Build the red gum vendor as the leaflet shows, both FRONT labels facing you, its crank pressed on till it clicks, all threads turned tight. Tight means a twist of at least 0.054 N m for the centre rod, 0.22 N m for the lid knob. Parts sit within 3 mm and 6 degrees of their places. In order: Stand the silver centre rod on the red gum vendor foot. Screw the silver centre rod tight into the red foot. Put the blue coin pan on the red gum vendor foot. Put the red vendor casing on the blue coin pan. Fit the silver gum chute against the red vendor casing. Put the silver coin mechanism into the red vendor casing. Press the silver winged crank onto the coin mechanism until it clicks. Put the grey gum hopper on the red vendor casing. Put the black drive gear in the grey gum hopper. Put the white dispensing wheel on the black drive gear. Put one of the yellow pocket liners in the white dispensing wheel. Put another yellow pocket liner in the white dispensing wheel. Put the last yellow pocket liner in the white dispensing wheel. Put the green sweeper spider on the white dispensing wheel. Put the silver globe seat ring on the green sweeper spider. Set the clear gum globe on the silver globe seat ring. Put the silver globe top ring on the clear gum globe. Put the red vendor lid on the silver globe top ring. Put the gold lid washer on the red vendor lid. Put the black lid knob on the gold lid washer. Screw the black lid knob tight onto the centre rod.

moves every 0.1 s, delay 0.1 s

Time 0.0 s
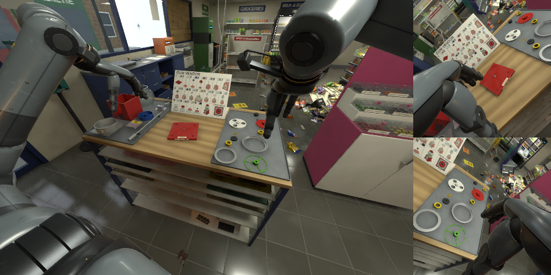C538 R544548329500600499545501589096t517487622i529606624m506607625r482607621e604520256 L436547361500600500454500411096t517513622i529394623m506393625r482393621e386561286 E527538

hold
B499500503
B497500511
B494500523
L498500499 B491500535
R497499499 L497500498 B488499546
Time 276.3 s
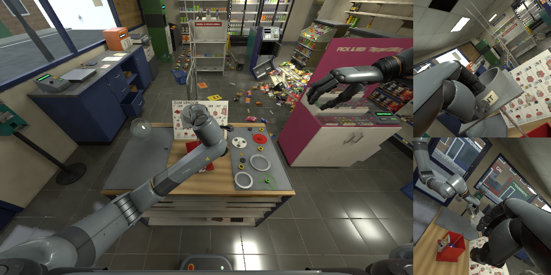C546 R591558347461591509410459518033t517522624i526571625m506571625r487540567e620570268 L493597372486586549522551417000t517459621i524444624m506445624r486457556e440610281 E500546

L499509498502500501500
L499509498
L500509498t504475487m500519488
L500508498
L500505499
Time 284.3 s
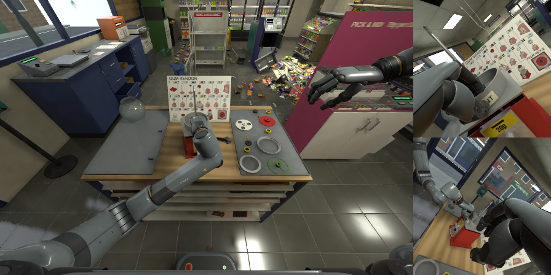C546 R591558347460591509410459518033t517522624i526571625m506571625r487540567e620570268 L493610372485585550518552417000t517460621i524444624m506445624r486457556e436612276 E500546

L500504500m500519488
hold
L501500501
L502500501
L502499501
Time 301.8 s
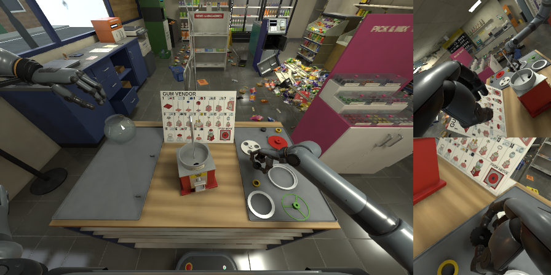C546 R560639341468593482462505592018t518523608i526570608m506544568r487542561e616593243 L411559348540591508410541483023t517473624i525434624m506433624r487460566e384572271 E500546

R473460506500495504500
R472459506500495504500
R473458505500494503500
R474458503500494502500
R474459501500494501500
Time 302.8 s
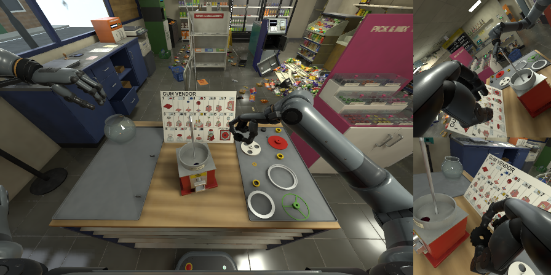C546 R530593344467591475442501582018t518523608i526570608m506544568r487542561e612584270 L411559348540591508410541483023t517473624i525434624m506433624r487460566e384572271 E500546

R475458495500494497500t500502499i500497499
R475458493500494497500i500497500m500500499
R474459492500494497500
R473463492500495497500t500501500
R470470493500496497500m500500501
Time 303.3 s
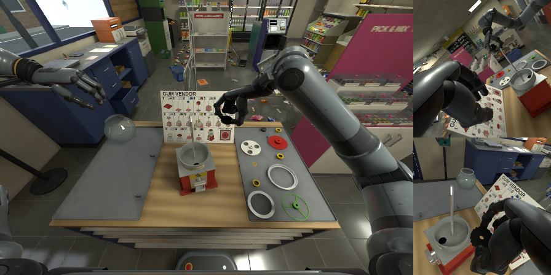C546 R516570340476593472433505574018t517523607i526570609m506544568r487542561e604573288 L411559348540591508410541483023t517473624i525434624m506433624r487460566e384572271 E500546

R468479495501497497500
R464488496
R462496497500499500500
R466500498
R472501499
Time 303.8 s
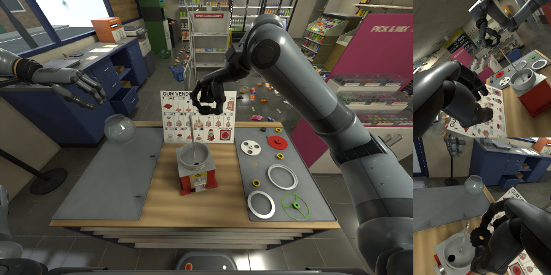C546 R498560338481594471429508570018t517522608i526569609m506544569r487542561e591565301 L411559348540591508410541483023t517473624i525434624m506433624r487460566e384572271 E500546

R482501499
R489500499
R495500500
hold
hold
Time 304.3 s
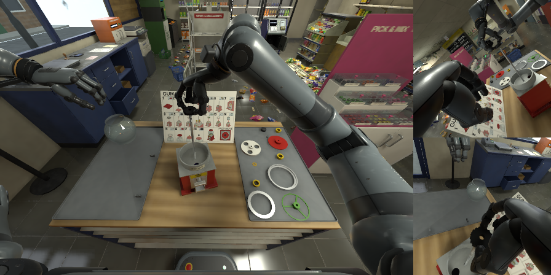C546 R488560337481594471429508570018t517522608i526569609m506544569r487542561e585564305 L411559348540591508410541483023t517473624i525434624m506433624r487460566e384572271 E500546

R501502499501497500500
R501505498501494500500
R500508498500494500500
R500511499500495500500
R500510499500496500500
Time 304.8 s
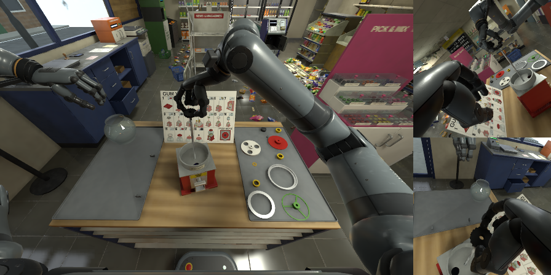C546 R488563337483594470425507565018t517522608i526569609m506544569r487542561e585565304 L411559348540591508410541483023t517473624i525434624m506433624r487460566e384572271 E500546

R500507500
hold
hold
hold
R500501499
R500504499500500501500
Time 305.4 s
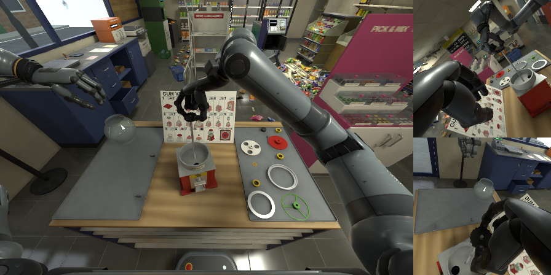C546 R488566337484594470422507563018t517522608i526569609m506544569r487542561e585567304 L411559348540591508410541483023t517473624i525434624m506433624r487460566e384572271 E500546

R501508500
R501510500
R500508500
R500506499
R500503499
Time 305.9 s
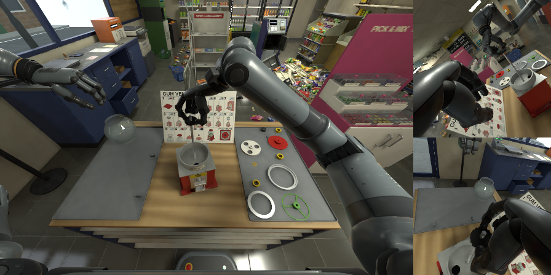C546 R488570337483594470422506563018t517522608i526569609m506544569r487542561e586569302 L411559348540591508410541483023t517473624i525434624m506433624r487460566e384572271 E500546

hold
R500500500
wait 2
R500503500e499503500 L500503500e500503500
R500508500e499509500 L500508500e500508500
R500514500e500514500 L500514500e500515500
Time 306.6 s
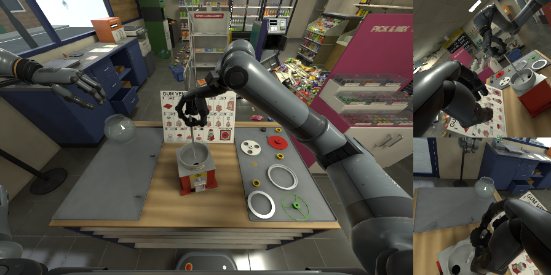C546 R488571337483594470422506563018t517522608i526569609m506544569r487542561e586570302 L411559348540591508410541483023t517473624i525434624m506433624r487460566e384572271 E500546

R500519500e500518500 L500519500e500519500
R500524500e500522499 L500524500e500522499
R500524500e501522499 L500524500e500522498
R500522499e500521500 L500521500e500521500
R500521499e500521500 L501521499e500521500
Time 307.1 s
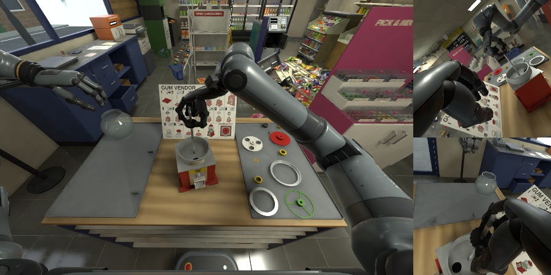C546 R488572337483594470422506563018t517522608i526569609m506544569r487542561e586571302 L411561348540591508410541482023t517473624i525434624m506433624r487460566e384573270 E500546

R500519500e500520500 L501519499e500520500
R501519500e500519500 L500519500e500520500
R501520500e500520500 L500520500e500520500
R500520500e500520500 L500521500e500520500
R500519500e499519501 L500519500e500519500
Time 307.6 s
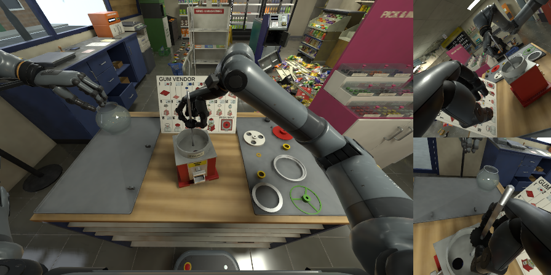C546 R488572337483594470422506563018t517522608i526569609m506544569r487542561e587571302 L411560348540591508410541483023t517473624i525434624m506433624r487460566e384573270 E500546

R500520500e500520500 L500520500e500520500
R500520500e500520500 L500519500e500520500
R500520499e500521500 L500520499e500521500
R500519500e499520500 L500519499e500520500
R500518500e499519500 L500518500e500519500
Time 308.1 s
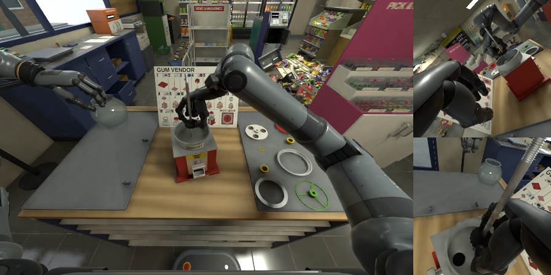C546 R488572336483594470422506563018t517522608i526569609m506544569r487542561e586571302 L411560348540591508410541483023t517473624i525434624m506433624r487460566e384573270 E500546

R500519500e500518500 L500519500e500519500
R501517499e500518501 L500518500e500519501
R501512500e499516502 L501512500e500516502
R500506500 L501506500
hold
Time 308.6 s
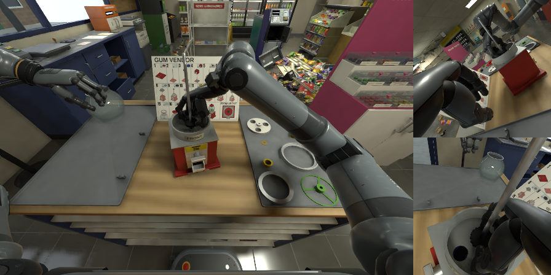C546 R488571337483594470422506563018t517522608i526569609m506544569r487542561e586570302 L411559348540591508410541483023t517473624i525434624m506433624r487460566e384573271 E500546

hold
hold
hold
Ri500499500
Rt500501500i500499500
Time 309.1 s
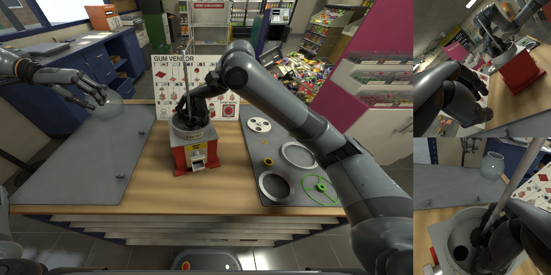C546 R488571336483594470422506563018t517522608i526569609m506544569r487542561e586570302 L411559348540591508410541483023t517473624i525434624m506433624r487460566e384573271 E500546

Rt500499500i500501500
Rt500498500i500502500
Rt500497500i500503500
Rt500497500i500503500
Rt500497500i500503500
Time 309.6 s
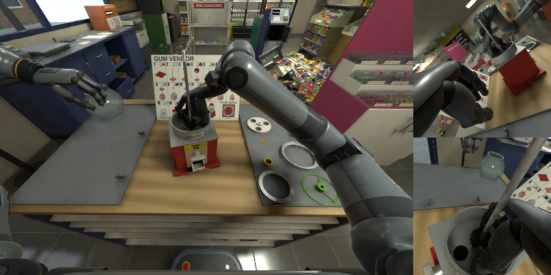C546 R488571336483594470422506563021t517520608i526572610m506544569r487542561e586570302 L411559348540591508410541483023t517473624i525434624m506433624r487460566e384573271 E500546

hold
Rt500498500
Rt500498500
R501498500t500498500
R501495500t500498500
R501489501
R503481502
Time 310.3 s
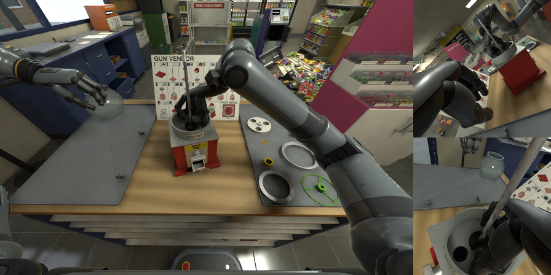C546 R488570337483594470422506563025t517518608i526575610m506544569r487542561e586570302 L411559348540591508410541483023t517473624i525434624m506433624r487460566e384573271 E500546

R507478507m500500502r500499502
R514478516t500501500m500500504r500499504
R520481523m500500505r500499504
R524485528r500500504 L500500500
R522490526499500500500m500500502
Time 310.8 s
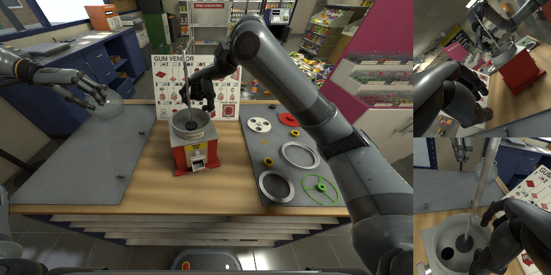C546 R494559343483594470422506563026t517517608i526575610m506544572r487540564e586563304 L411559348540591508410541483023t517473624i525434624m506433624r487460566e384573271 E500546

R516494518
R509497510m500500501
hold
hold
R500500500
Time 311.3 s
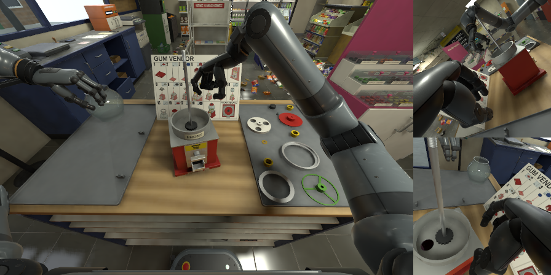C546 R501556352483594469422507562025t517518608i526575610m506544575r487541566e586561305 L411559348540591508410541483023t517473624i525434624m506433624r487460566e384573271 E500546

hold
R502501501
R506503503
R512508508t500501500i500499500
R520513512
R528518517499500500500
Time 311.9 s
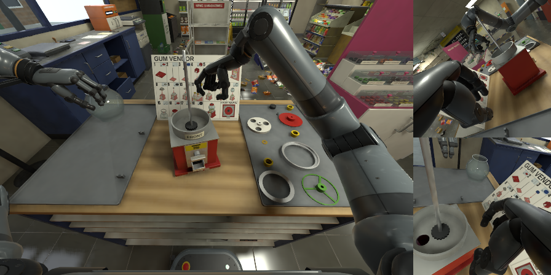C546 R505559354483594469422507563025t517518608i526574610m506544575r487541566e587562304 L411559348540591508410541483023t517473624i525434624m506433624r487460566e384573271 E500546

R535521520t500501500
R539524521499500500500
R541525520
R542525519
R542525519500501499500
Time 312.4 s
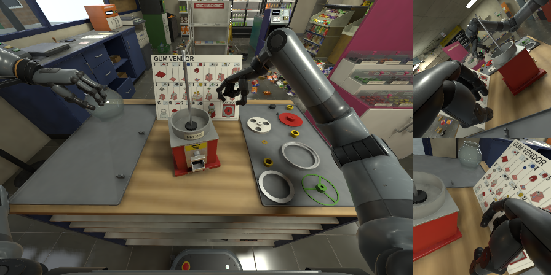C546 R525571365483593468422507563024t517519608i526574610m506544575r487541566e593566299 L411559348540591508410541483023t517473624i525434624m506433624r487460566e384573271 E500546

R543526518
R543526517500501500500
R544526515500502500500
R544525514
R541523512501501499500
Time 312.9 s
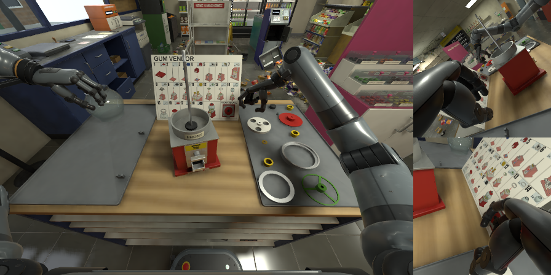C546 R550586375482593468424508565024t517519608i526574610m506544575r487541566e598569295 L411559348540591508410541483023t517473624i525434624m506433624r487460566e384573271 E500546

R535520510
R526515507501501499500
R517510504
R510505502
hold
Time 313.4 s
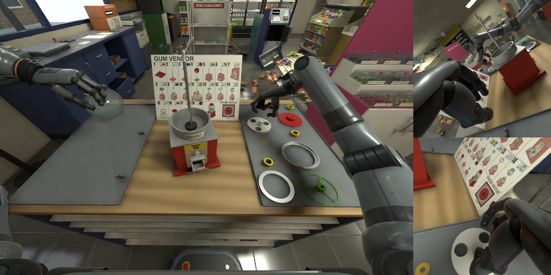C546 R565594379483594470425507566024t517519608i526574610m506544575r487541566e600569294 L411559348540591508410541483023t517473624i525434624m506433624r487460566e384573271 E500546

hold
hold
hold
R500506500
R500513501
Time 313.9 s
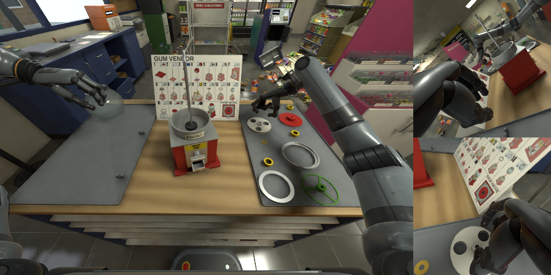C546 R565595379483594470425508566024t517519608i526574610m506544575r487541566e600569294 L411559348540591508410541483023t517473624i525434624m506433624r487460566e384573271 E500546

R500522501
R499527501
R499526501
R500520500
R500513499
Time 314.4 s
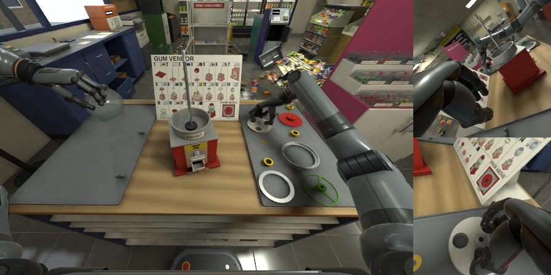C546 R565607380483594470425508566024t517519608i526574610m506544575r487541566e598574293 L411559348540591508410541483023t517473624i525434624m506433624r487460566e384573271 E500546

R500508499
hold
R501504500500500500500i500501500
hold
Ri500501501
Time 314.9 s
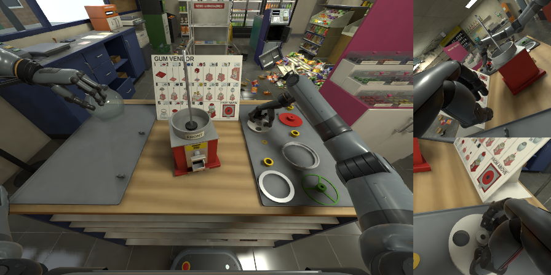C546 R565609380482594470425507566023t517519608i526573608m506544575r487541566e598575293 L411559348540591508410541483023t517473624i525434624m506433624r487460566e384573271 E500546

Rt500503500i500498501
Rt500505500i500496501
hold
Ri500496501
Rt500502500i500496501
Ri500501501
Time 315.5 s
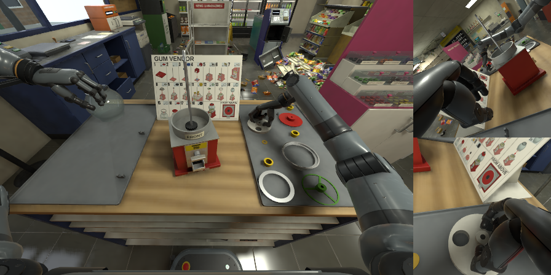C546 R565609380482594471425507566016t517524608i526569608m506544575r487541566e598575293 L411559348540591508410541483023t517473624i525434624m506433624r487460566e384573271 E500546

Rt500502500
Rt500503500
Rt500503500
Rt500503500
Rt499500500
Rt500501499i500497499m500500499
Rt500504498i499494498m500500497r500500497
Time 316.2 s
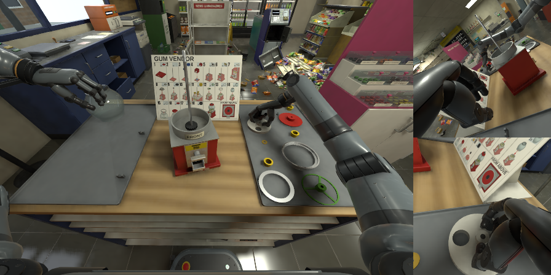C546 R565609380482594471425507566014t517527607i526570608m506544575r487541566e598575293 L411559348540591508410541483023t517473624i525434624m506433624r487460566e384573271 E500546

Rt501507497i500491497
Rm500500497r500500497
Rt500507499i499495500m500500497r500500497
Ri500495499m500500497r500500497
Rt500507499m500500497
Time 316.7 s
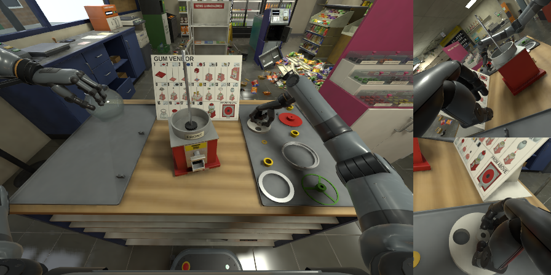C546 R565609380483594470425507566008t518530606i526565607m506544570r487541562e598575293 L411559348540591508410541483023t517473624i525434624m506433624r487460566e384573271 E500546

Rt500508498i499494498m500500497r500500497
Rm500500497
Rm500500497r500501497
hold
Rm500500497r500501498
hold
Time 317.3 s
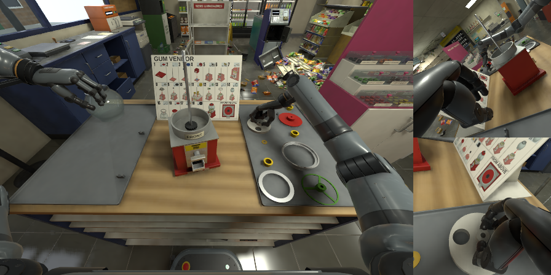C546 R565609380483594470425507566008t518530607i526565607m506544565r487542558e598575293 L411559348540591508410541483023t517473624i525434624m506433624r487460566e384573271 E500546

hold
R499499500
R499495500
R499487501
R500478500t502504499i500495498m500501500r500501500
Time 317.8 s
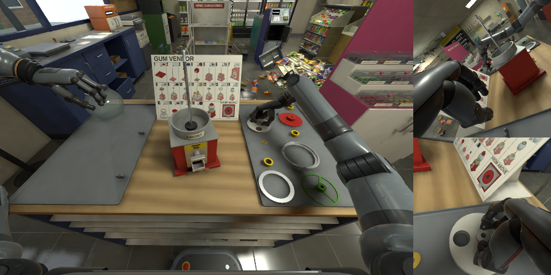C546 R565609379483594470425507566007t517531607i526565608m506544563r487542557e599575292 L411559348540591508410541483023t517473624i525434624m506433624r487460566e384573271 E500546

R500478499t502501500i500497499e504489502
R500483500t502502499i500496498
R500491501t501504498i499495498
Rt501506498i500494498
hold
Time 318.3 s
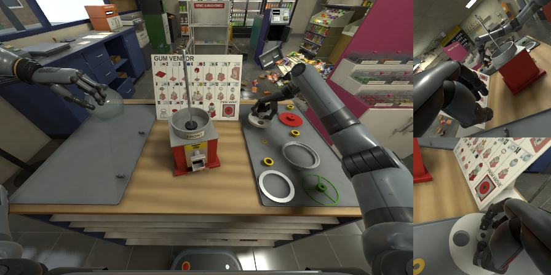C546 R565600380483594470425507566008t517531607i526565608m506545563r486543557e599571293 L411559348540591508410541483023t517473624i525434624m506433624r487460566e384572271 E500546

R500499499t502507498i500493497
Rt502507497 L500499499
R500496500t502508497i499492496e500496500 L500496500e500496500
R500490500e500490500 L500490500e500490500
R500483500e500483500 L500484500e500484500
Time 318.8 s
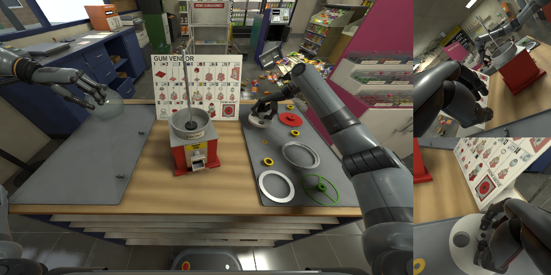C546 R565600380483594470425507566007t517531607i526565608m506545563r486543557e600571293 L411559348540591508410541483023t517473624i525434624m506433624r487460566e384572271 E500546

R500478499e500480500 L500478499e500480500
R500473499e500477501 L500473499e500477502
R500475500e500478501 L500475499e500477501
R501479500e500480500 L500480500e500480500
R500481500e500481500 L500482500e500481500
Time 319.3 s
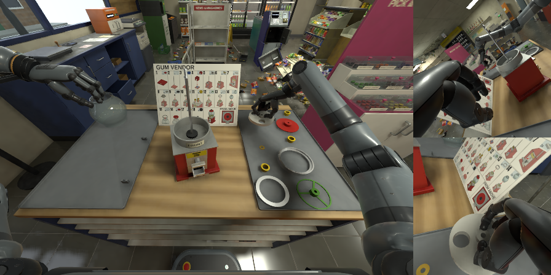C546 R565598380483594470425507566007t517531607i526565608m506545563r486543557e600570294 L411557348540591508410541483023t517473624i525434624m506433624r487460566e384571271 E500546

R500480500e500481500 L500481500e500481500
R500481499e500481500 L500481500e500481500
R500480499e500480500 L500480499e500480500
R500479500e500479500 L500479499e500479500
R500479500e500479500 L500480500e500480500
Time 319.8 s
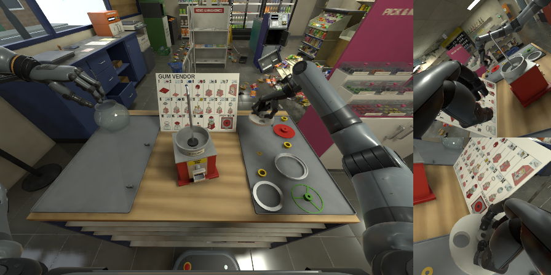C546 R565598379483594470425507566007t517531607i526565608m506545563r486543557e600570294 L411557348540591508410541483023t517473624i525434624m506433624r487460566e384572271 E500546

R500480500e500480500 L500481500e500480500
R500480500e500480500 L500481500e500480499
R500485500e500482499 L500484500e500482498
R500492499e500488499 L500491499e500489498
hold
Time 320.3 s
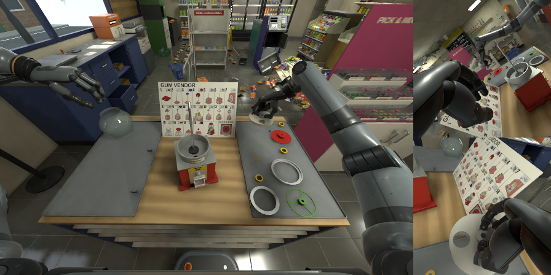C546 R565599380483594470425507566007t517531607i526565608m506545563r486543557e600570294 L411558348540591508410541483023t517473624i525434624m506433624r487460566e384572271 E500546

R500499500 L500500500
hold
hold
hold
R497495497500501500500
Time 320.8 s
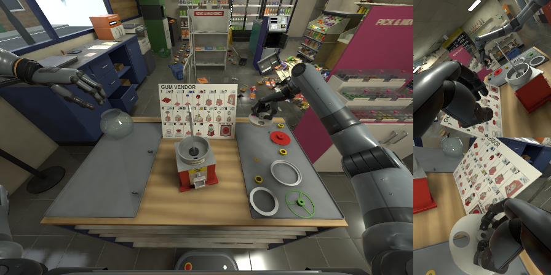C546 R565600379483594470425507566007t517531607i526565608m506545563r486543557e600571293 L411559348540591508410541483023t517473624i525434624m506433624r487460566e384572271 E500546

R492491495500502500500
R486485492501504499500
R480479488501507499500
R473472483501509499500
R468467480501510499500
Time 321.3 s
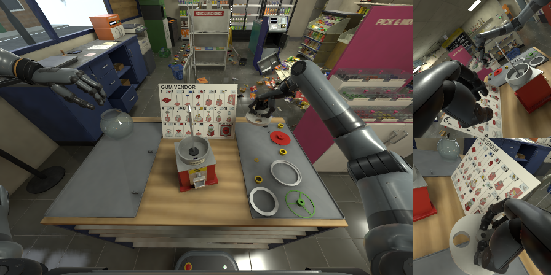C546 R559593376482594472430507571007t517531607i526565608m506545563r486543557e603572290 L411559348540591508410541483023t517473624i525434624m506433624r487460566e384572271 E500546

R465464479501510499500
R466465480501510499500t503507498i499491496
R467466481500511500500
R468466481500511501500
R467465480500510501500
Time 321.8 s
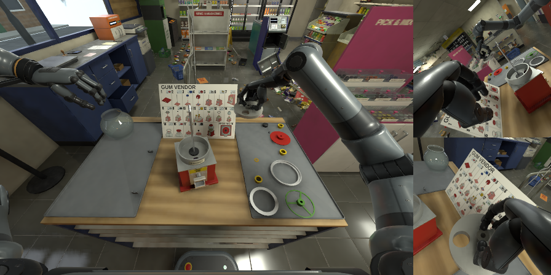C546 R540575365478595478445507583007t517531607i526564608m506545563r486543557e606569288 L411559348540591508410541483023t517473624i525434624m506433624r487460566e384572271 E500546

R466465479500510502500
R465464479500510502500
R465465480500510502500
R466470480499509502500
R466475480499508502500
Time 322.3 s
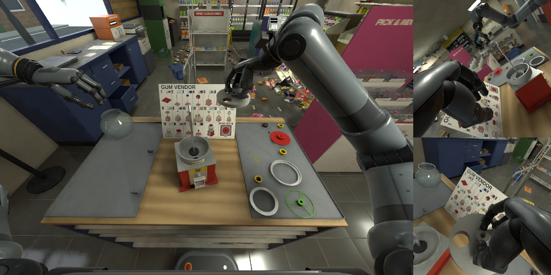C546 R521556354472594483462506592007t518531607i526564608m506545563r486543557e602562294 L411559348540591508410541483023t517473624i525434624m506433624r487460566e384572271 E500546

R465482480500505501500
R463488479500503501500
R463495479
R463499479
R468501482
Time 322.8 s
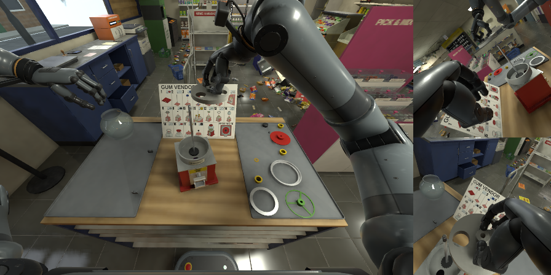C546 R501547343469594484471506595007t518531607i526564608m506545563r486543557e592556302 L411559348540591508410541483023t517473624i525434624m506433624r487460566e384572271 E500546

R475501485
R483500490
R489500494
R495500497
hold
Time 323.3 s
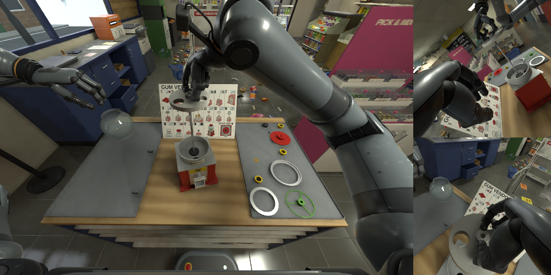C546 R489548336469594484470506595007t518531607i526564608m506545563r486543557e585554306 L411559348540591508410541483023t517473624i525434624m506433624r487460566e384572271 E500546

hold
R501502500501500500500
R501505500
R501509500501499500500
R501511500
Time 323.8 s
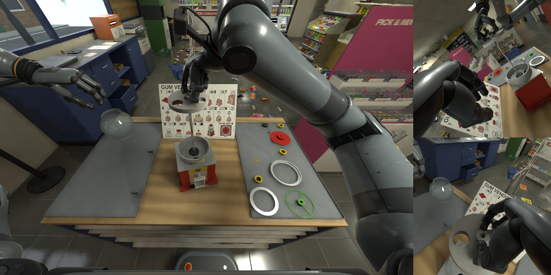C546 R488549336469594485470505595007t518531607i526564608m506545563r486543557e585555306 L411559348540591508410541483023t517473624i525434624m506433624r487460566e384572271 E500546

R501509500
R500506501
R500503500
hold
hold
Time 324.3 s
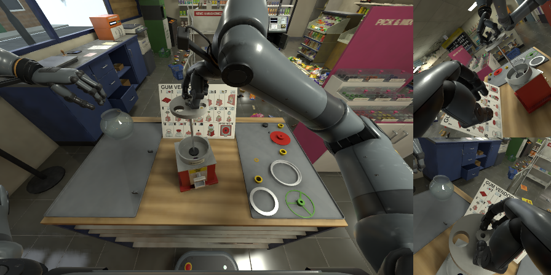C546 R488553336469594485470505595007t518531607i526564608m506545563r486543557e586558305 L411559348540591508410541483023t517473624i525434624m506433624r487460566e384572271 E500546

R500502500
R500504500
R500508500
R500510500
R500509499500499500500
